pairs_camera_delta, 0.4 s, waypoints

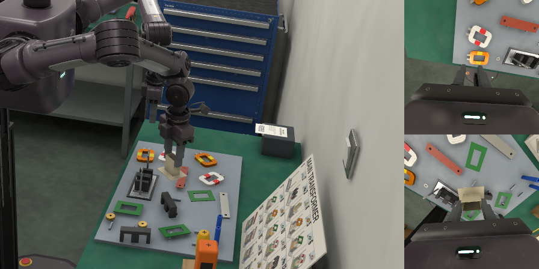R -83 69 1636, -11 88 45, 59 43 -68, 44. L -162 -58 1881, -12 88 46, 0 46 -89, 28. Base. Camera 975, 12 -88 -46

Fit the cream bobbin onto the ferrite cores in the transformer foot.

R: position x=-63 y=-38 z=+36 rotation rx=+4.7 ry=-32.8 rz=-16.5 grip=-8 | L: position x=+0 y=+0 z=+0
